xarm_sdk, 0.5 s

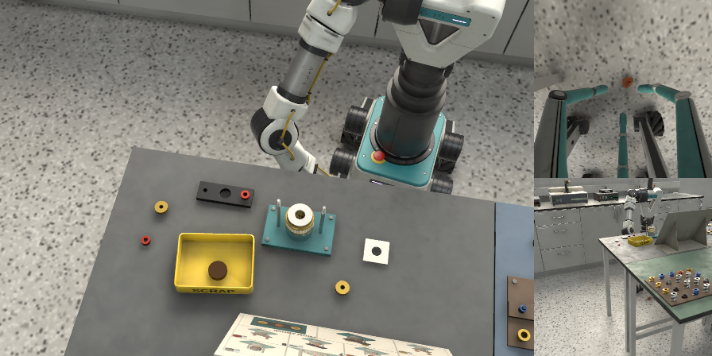R 395 -70 204, 0 1 -100, -56 -83 -1, 65, tips 0 -39 199, 34 20 199, -34 20 199. Base. Camera 1141 -25 2065, -46 -17 -87, -33 94 -1
arm.set_servo_cartesian([394.9, -69.5, 203.7, -179.6, 0.2, -33.9])
arm.set_gripper_position(318)
arm.move_thumb(0.0, -39.2, 199.0)
arm.move_index(33.7, 19.7, 199.4)
arm.move_middle(-33.7, 19.6, 199.4)
base.move(0.0, 0.0, 0.0)

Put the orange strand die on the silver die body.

arm.set_servo_cartesian([390.3, -70.0, 185.1, -180.0, 0.5, -33.8])
arm.set_gripper_position(320)
arm.move_thumb(0.0, -39.4, 199.0)
arm.move_index(34.0, 19.8, 199.5)
arm.move_middle(-34.0, 19.7, 199.5)
base.move(-0.1, 0.1, 0.0)
